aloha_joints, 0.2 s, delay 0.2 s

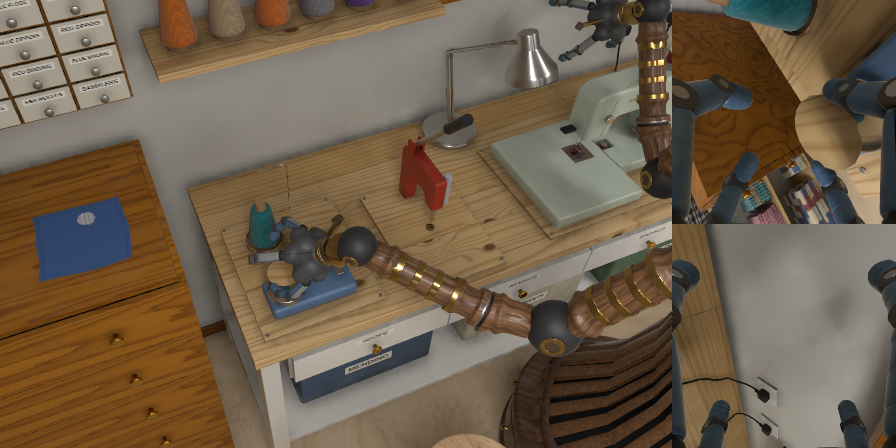R joints 28 4 28 139 3 -90 36, 423 -703 330, 50 -61 -61, -21 -77 60, 195, tips 0 -110 179, 109 0 179, 0 109 179, -109 0 179. L joints 19 28 -19 79 17 -57 37, 939 284 158, 75 -12 -65, -55 -66 -51, 96, tips 0 63 179, 54 0 177, 0 -53 177, -62 -4 178. Torso joints 449. Camera 456 1103 1358, 25 -61 -75, -93 -37 0
[0.335, 0.489, -0.323, 1.385, 0.298, -0.994, 0.650, 0.49, 0.000, 0.063, 0.179, 0.054, 0.000, 0.177, 0.000, -0.053, 0.177, -0.062, -0.004, 0.178, 0.486, 0.062, 0.495, 2.432, 0.057, -1.576, 0.635, 1.00, 0.000, -0.110, 0.179, 0.109, 0.000, 0.179, 0.000, 0.109, 0.179, -0.109, 0.000, 0.179, 0.449]

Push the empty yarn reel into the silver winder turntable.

[0.334, 0.490, -0.322, 1.386, 0.300, -0.996, 0.650, 0.51, 0.000, 0.064, 0.179, 0.056, 0.000, 0.177, 0.000, -0.055, 0.177, -0.064, -0.003, 0.178, 0.486, 0.063, 0.495, 2.432, 0.057, -1.577, 0.635, 1.00, 0.000, -0.110, 0.179, 0.109, 0.000, 0.179, 0.000, 0.109, 0.179, -0.109, 0.000, 0.179, 0.448]
